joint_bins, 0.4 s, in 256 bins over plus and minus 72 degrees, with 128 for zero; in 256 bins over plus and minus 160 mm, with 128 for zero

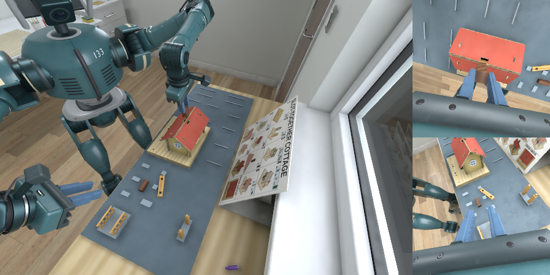R joints 76 31 -44 66 106 -105 115, 537 -149 250, -18 69 -70, 97 26 1, 26. L joints 131 41 -119 106 -62 93 84, 408 216 235, -8 16 -98, 46 -87 -18, 23. Torso joints 298. Base. Camera 844 -77 679, -47 45 -76, 65 76 5

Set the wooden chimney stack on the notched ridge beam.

128 128 128 128 128 128 128 59 127 128 127 129 127 127 128 32 128 128 128 128
